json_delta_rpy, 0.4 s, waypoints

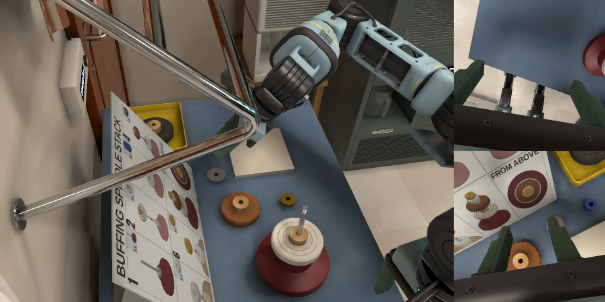R 506 -428 172, 51 -26 -82, -44 -90 1, 46. L 428 58 276, 0 0 -100, 0 -100 0, 110. Base. Camera 730 188 828, -25 -65 -72, -94 34 2

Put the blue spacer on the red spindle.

{"right": {"position": {"x": -14.5, "y": -136.7, "z": -80.8}, "rotation": {"roll": 0.0, "pitch": -0.2, "yaw": 0.0}}, "left": {"position": {"x": 0.1, "y": -0.1, "z": -0.2}}}
